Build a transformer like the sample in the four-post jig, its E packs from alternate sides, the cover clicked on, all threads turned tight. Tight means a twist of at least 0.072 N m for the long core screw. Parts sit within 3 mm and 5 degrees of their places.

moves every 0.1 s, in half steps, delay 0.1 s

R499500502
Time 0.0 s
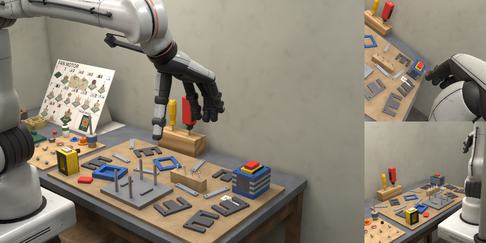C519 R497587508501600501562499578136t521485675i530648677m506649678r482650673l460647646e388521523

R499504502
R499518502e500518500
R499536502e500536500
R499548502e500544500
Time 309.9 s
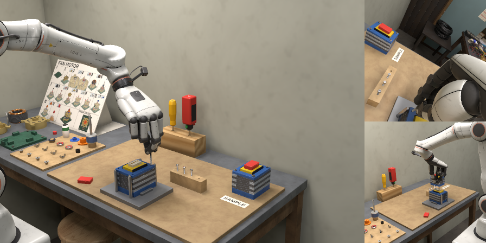C519 R472632578503600502566499425000t521559676i534574678m509573677r486559586l470557578e380538523

R498506499
hold
hold
R501508498
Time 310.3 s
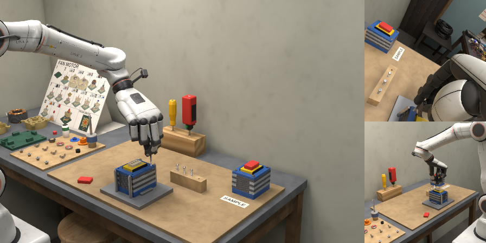C519 R471634578503600502566499425000t521559676i534574678m509573677r486559586l470557578e380538523

R501516498
R499522497
R498522499
R498522499
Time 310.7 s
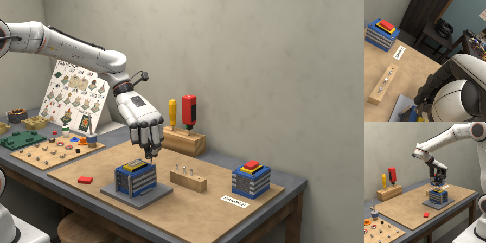C519 R472637578503600502566499425000t521559676i534574678m509573677r486559586l470557578e381538524

R498520499
R498514499
R500508500
hold
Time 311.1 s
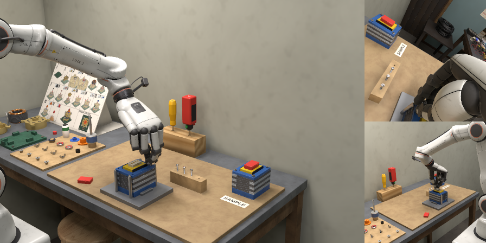C519 R472641578503600502566499425000t521559676i534574678m509573677r486559586l470557578e382538525

R499500497
hold
hold
R501500498
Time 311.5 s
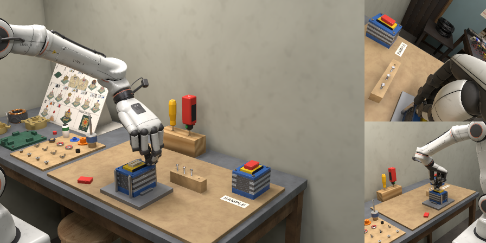C519 R472642578503600502566499425000t521559676i534574678m509573677r486559586l470557578e382539526

R502500497t500499500i500502500m500502500r500500502l501499502
Rt500493500i500507500m500508500r500500503l500499502
R499498497t500490501i501512501m500511501r500501505l500499502
R498494499i500509500r500500503l500500502
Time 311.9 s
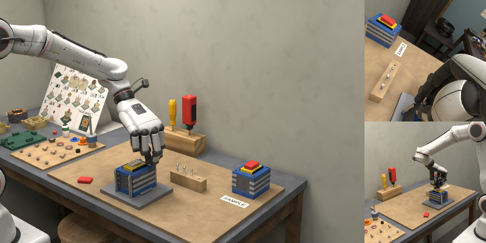C519 R472642577503600502566499425002t521555676i534578678m509578677r486558589l469557580e382539526

R498490499r500500503l500500502
R498482499t500498500r500499502l500500502
R501478498500502500500r500499502l501500502
R512482500500508500500l501500502
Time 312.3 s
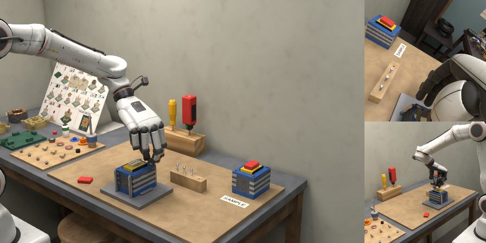C519 R472639577503600502566499425015t521549677i534585678m509584678r486558592l469556582e382538525

R527494503500516500500t500498500i500501500m500502499r500499501
R555502507499534502500l501499501
R582502510501550503500m500502500
R591508511501554503500
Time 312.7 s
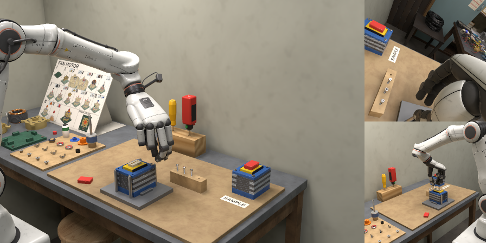C519 R480638579503600501551500414018t521547677i534586678m509586678r486557594l470556584e388541531

R589518510501552503500
R580526509501550503500
R569528507502544501500
R549526506500532500500
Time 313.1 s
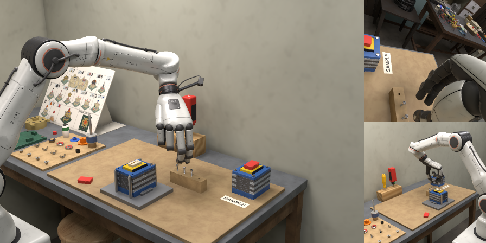C519 R498642582500600501514501401019t521546677i534586678m509587678r486557594l470555584e409555546

R529520502500518500500
R512510500
hold
hold
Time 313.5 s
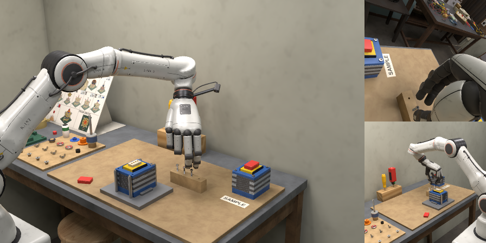C519 R504645582500600501502501400019t521546677i534586678m509587678r486557594l470555584e419566551

R498498499501500498500
R498500499
R498512499
R497528501
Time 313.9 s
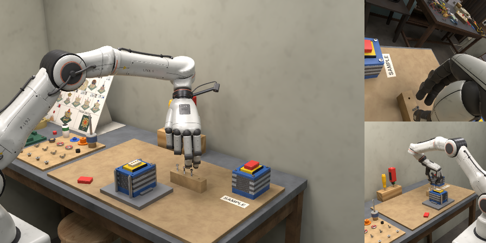C519 R504646582500600501503501400019t521546677i534586678m509587678r486557594l470555584e419565550

R497532501
R498526499
R499518497
R498514499
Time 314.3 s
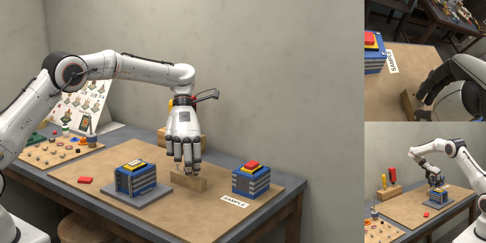C519 R504653582500600501503501400019t521546677i534586678m509587678r486557594l470555584e420566551

R498506499
hold
hold
Rt500503500i500499500m500498500
Rt500506500i500495500m500495500
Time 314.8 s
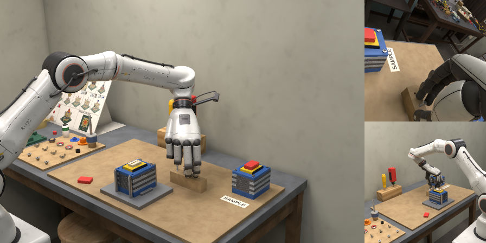C519 R504654582500600501503501400019t521546677i534586678m509587678r486557594l470555584e420566551

Rm500495500
Rt500505500i500495500m500495500
Rt500505500i500495500m500495500
Rt500505500i500495500m500495500
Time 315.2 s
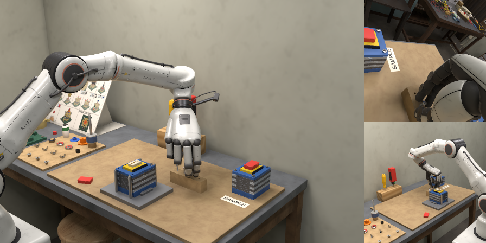C519 R504654582500600501503501400006t522553677i534580678m509580678r486557594l470555584e420566551

Rt500505500i500495500m500494500
Rt500502499i499499499m500499499
Rt500504499i499497499m500498499r500501497l500501498
Rt500504499m500498499r500500496l500500497
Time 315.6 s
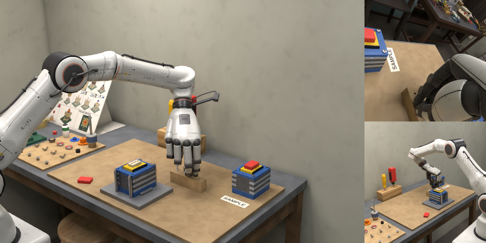C519 R504654582500600501503501400000t522558677i534575678m509575678r486557594l470555584e420566551

Rr500500496l500500496
Rr500500496l501501497
Rr500501497l501501497
Rr500501497
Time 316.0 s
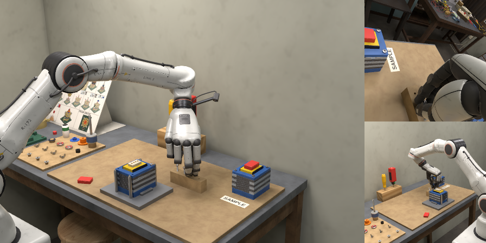C519 R504654582500600501503501400000t522559676i533575678m509574677r486557589l470556580e420566551

R498492499l500500499
R498484499
R498470499
R500460500
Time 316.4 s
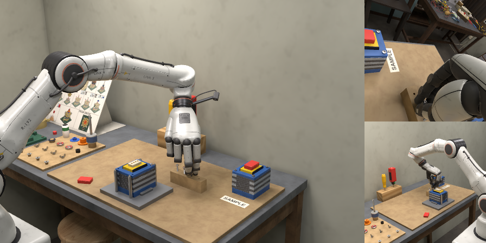C519 R504652582500600501503501400000t522560676i533575678m509574677r486558586l470557578e419566551

R498458499
R498464499
R492470497
R480472494500504500500
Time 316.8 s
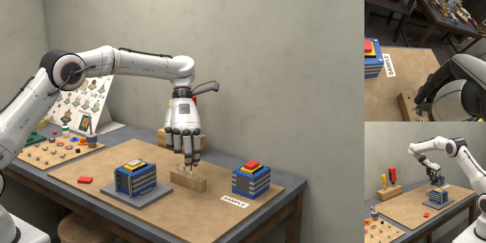C519 R504643583500600501503501400000t522560676i533575678m509574677r486558586l470557578e418564550

R449456491500510500500
R413430487500516500500
R385412482500520500500
R373414479499522502500
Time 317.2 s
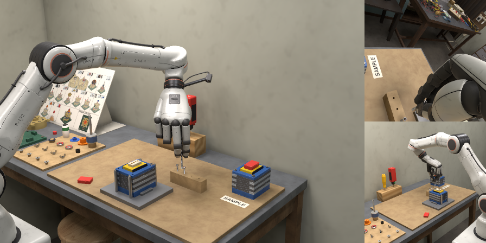C519 R490632580501600502494502400000t522560676i533575678m509574677r486558586l470557578e407553544

R367438478498524503500
R368470479498524503500
R376510481498522503500
R386540481498520503500
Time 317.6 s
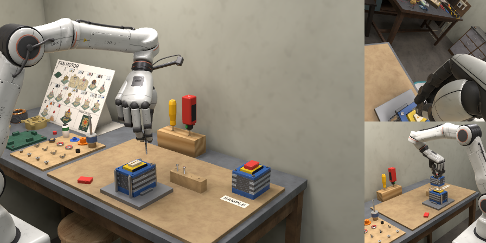C519 R463622576502600502477503403000t522560676i533575678m509574677r486558586l470557578e391543534

R419544485499514504500
R453530491499508504500
R482516495
R494506498499502504500
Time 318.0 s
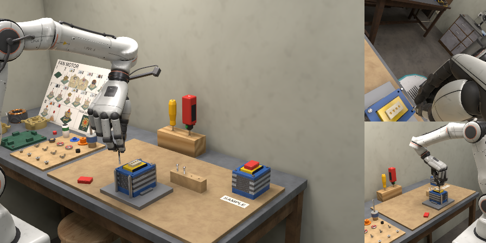C519 R448629574502600502469502405000t522560676i533575678m509574677r486558586l470557578e387541531

hold
R499500497
hold
R501504498
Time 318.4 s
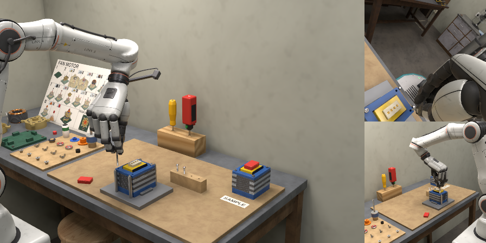C519 R447630573500600501469501405000t522560676i533575678m509574677r486558586l470557578e387541531

R501510498
R501510498
R498508499
R498508499
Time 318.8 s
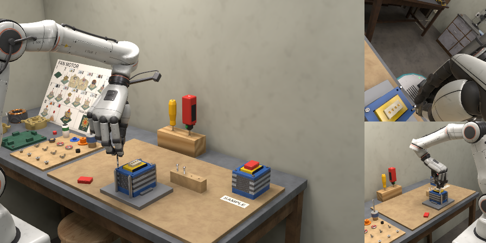C519 R448632573500600501468501405000t522560676i533575678m509574677r486558586l470557578e388541531

R498510499
R499506497
R499502497
hold
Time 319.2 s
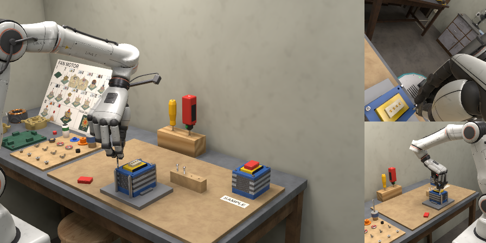C519 R448634573500600501468501405000t522560676i533575678m509574677r486558586l470557578e388541532

hold
R501506498
R501516498
R499522497
R499522497
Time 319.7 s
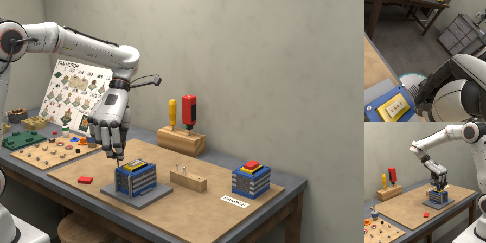C519 R448636573500600501468501405000t522560676i533575678m509574677r486558586l470557578e389542532

R499520497
R498520499
R498516499
R501508498
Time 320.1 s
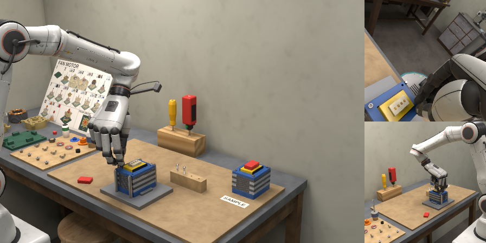C519 R448641573500600501468501405000t522560676i533575678m509574677r486558586l470557578e389542533

R501502498
hold
R498500499
hold
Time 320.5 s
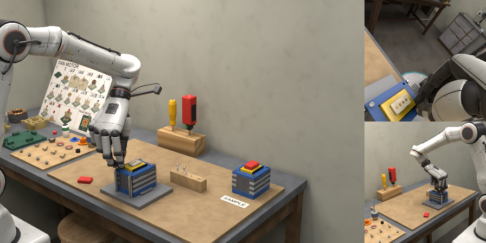C519 R448642573500600501468501405000t522560676i533575678m509573677r486558586l470557578e390542533

hold
hold
R498478499
R498454499
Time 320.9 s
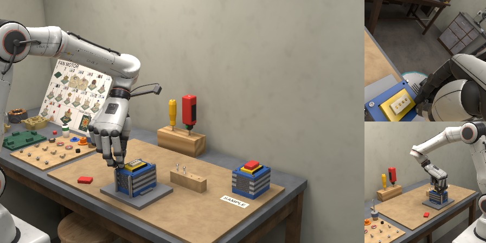C519 R448642573500600501468501405000t522560676i533575678m509574677r486558586l470557578e389542533

R500444500
R500450500
R501468498
R499488497
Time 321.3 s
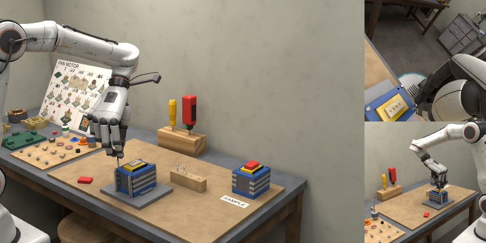C519 R448631574500600502469502405000t522560676i533575678m509574677r486558586l470557578e387541531

hold
hold
hold
hold
R499504497
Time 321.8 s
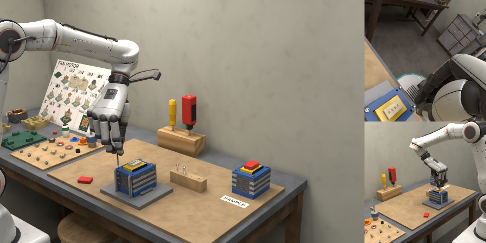C519 R448631573500600501469501405000t521560676i533575678m509573677r486558586l470557578e387541531

R498508499
R498508499
R498506499
R499508497
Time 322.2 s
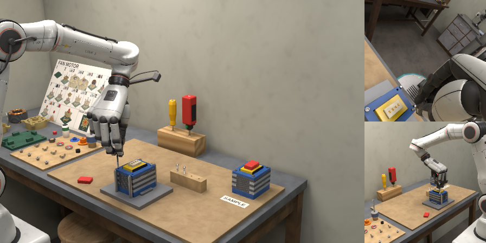C519 R448632574500600501469501405000t521560676i533575678m509573677r486558586l470557578e388541531

R499510497
hold
hold
hold
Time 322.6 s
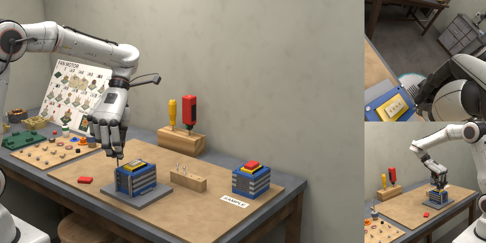C519 R447634573500600501468501405000t521560676i533575678m509573677r486558586l470557578e388541532

R500508500
R500518500
R498522499
R499520497
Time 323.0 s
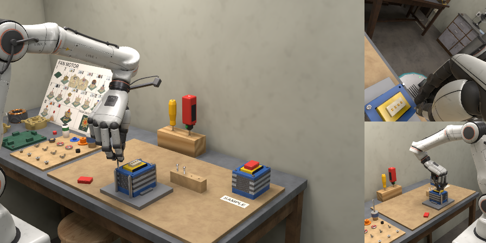C519 R448637574500600501468501405000t521560676i533575678m509573677r486558586l470557578e388541532

R499520497
R499520497
R498514499
R500506500
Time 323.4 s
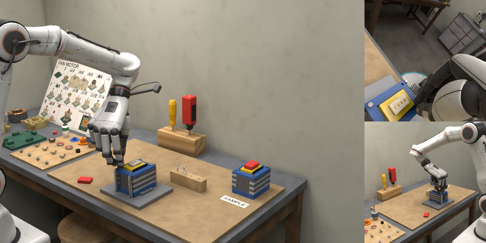C519 R448641573500600501468501405000t521560676i533575678m509573677r486558586l470557578e389542533

R498502499
R499500497
hold
hold
R500498500492500502500t501504498i500498499m500499499
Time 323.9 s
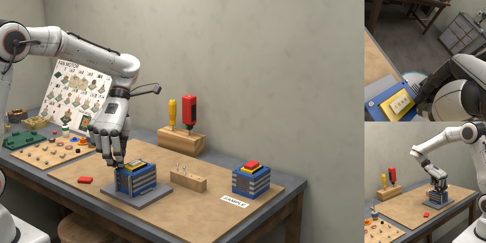C519 R448642573500600501468501405000t521560676i533575678m509573677r486558586l470557578e389542533

R501498503485500505500i500497499m500498499r500501501
R501500506481500507500t501505498i499497499l501500501
R501500503481500507500
R498500499488500504500t500501500i499500500m500501500r499500502l500500502
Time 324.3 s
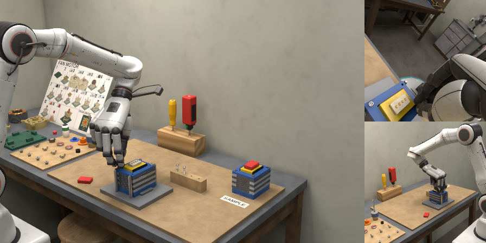C519 R448641574496599490469490406000t522561676i533574677m509573677r486558587l470557579e394546540

R499498494t500493500i500506500m500507500r499500503l500500502
Rt500488501i501510500m500511501l500500502
Rt500489501m500509501r500500503l500500502
R498496499i500505501m500505501r500500503l500500502
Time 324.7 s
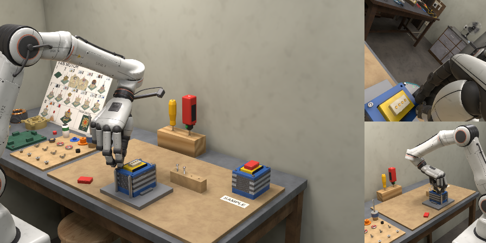C519 R447641573495599487469486406004t522554676i533580677m509580677r486558590l469557581e394546541

R498492499l500500502
R499484497r500499502l501499502
R501476498
R509476501
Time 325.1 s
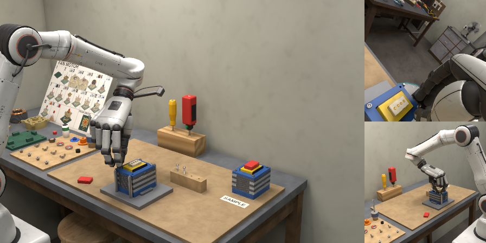C519 R447640573495599487469486406015t521549677i533585678m509585678r486558593l469556584e394546540

R519478503501496498500t500498500i500502500m500502500
R548474510503490499500
R578470520506484499500
R604478527508480498500
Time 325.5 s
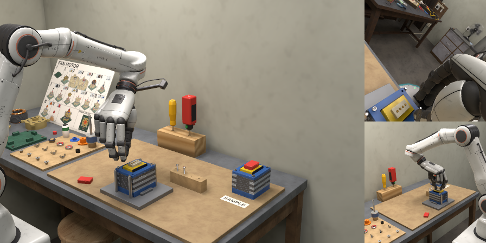C519 R453634575496599488472488405018t521547677i533586678m509586678r486557594l470556584e395546541

R616494528509476497500
R625514529510474495500
R622532529512476496500
R611550527512478496500
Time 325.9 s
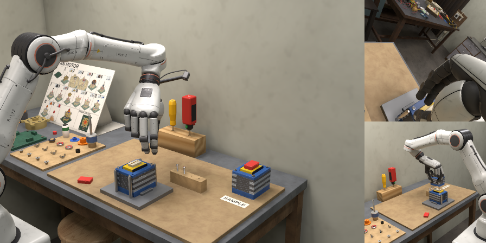C519 R477633581498600494488493401019t521547677i533587678m509587678r486557594l470556584e405554547

R593558522510480495500
R564548515508486495500
R532528509505492496500
R512508503
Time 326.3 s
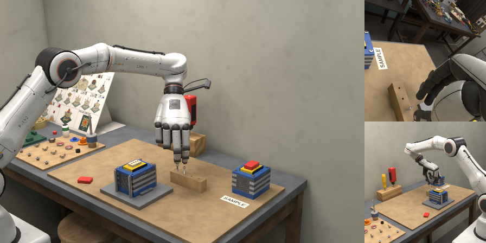C519 R497645587499600499501499400019t521546677i533587678m509587678r486557594l470556584e417565553

R502500501
hold
hold
R498516499
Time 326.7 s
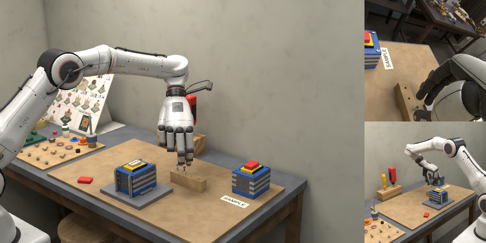C519 R498645587500600500503500400019t521546677i533587678m509587678r486557594l470556584e416564552

R496534499501500498500
R496536499
R498526499
R499516497
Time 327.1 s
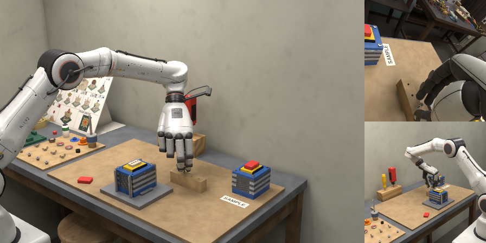C519 R498651587501600501502501400019t521546677i533587678m509587678r486557594l470556584e417565553

R499512497
R498504499
hold
Rt500503500i500496500m500497500
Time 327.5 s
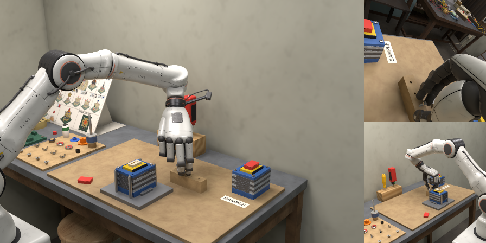C519 R498654587501600501502501400019t521546677i533587678m509587678r486557594l470556584e417565553

Rt500505500i500494500m500495500
Rt500505500i500493500m500495500
Rt500505500i500493499m500494500
Rt500504500i500492499m500494500
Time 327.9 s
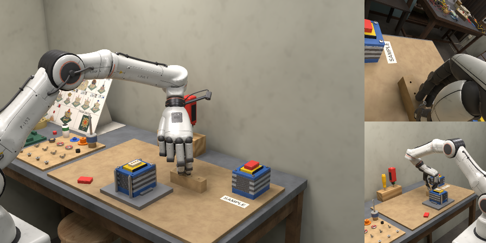C519 R498654587501600501502501400010t521551677i534582679m509582678r486557594l470556584e417565553

Rt500504500i500493500m500494500
Rt500505500i500496500m500495500
Rt500505500
Rt500502499i499498499m500498499
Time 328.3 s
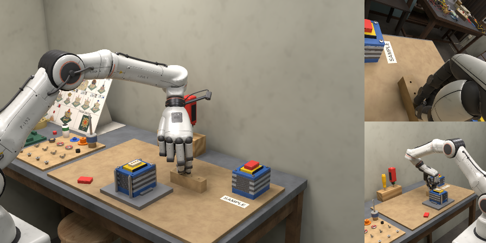C519 R498654587501600501502501400000t522556677i534574679m509575678r486557594l470556584e417565553

Rt500503499i499498499m500497499r500500497l501500498
Rr500500496l501500496
Rr500500496
Rt500503499r500501496l500501497
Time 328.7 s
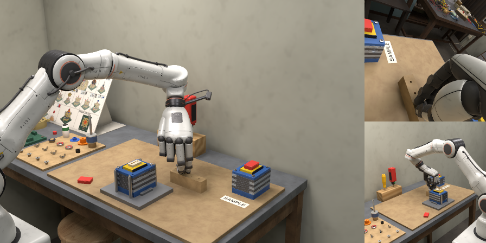C519 R498654587501600501503501400000t521558677i533573678m509573678r486557591l470556582e417565553

Rl500501498
R499492497r500501497l500501498
R499482497
R498466499
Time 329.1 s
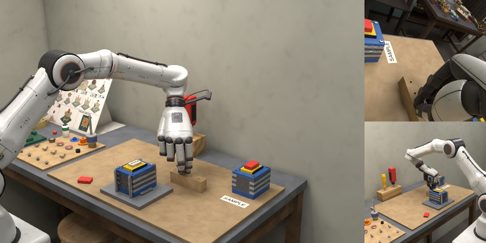C519 R498654587501600501502501400000t521558676i533573678m509573678r486558587l469557579e417565553

R498458499i500496499
R498458499
R498464499
R491472499
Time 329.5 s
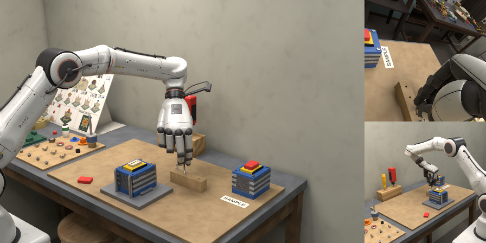C519 R498646587501600501503501400000t521558676i534572678m509572678r486558586l469557578e416564552

R478476500
R450458501i499500499
R418436501
R392430501i499500500
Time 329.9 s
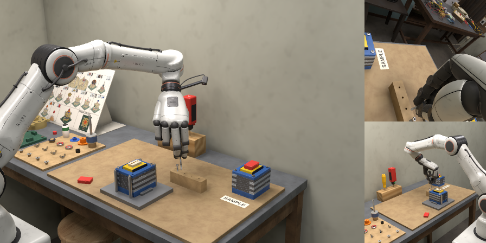C519 R493639588501600501503501400000t521558676i534572678m509572678r486558586l469557578e412560550

R381444503
R387470505
R403496502
R438512500
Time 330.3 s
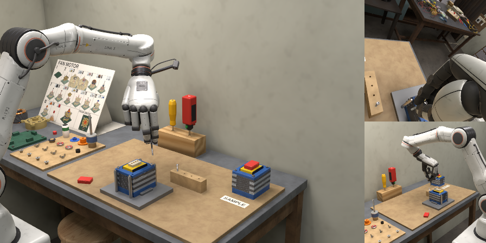C519 R467628588502600501503501400000t521558676i533573678m509572678r486558586l469557578e394546542

R465512499
R487506498
hold
hold
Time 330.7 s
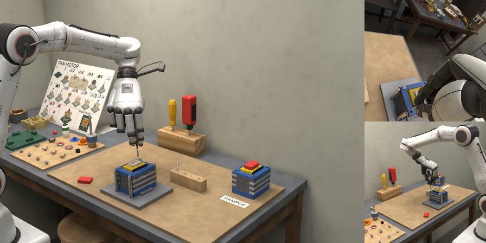C519 R460630589501600501503501400000t521558676i533573678m509572678r486558586l469557578e392546541

hold
R499504497501500506500
R501510496502500508500
hold
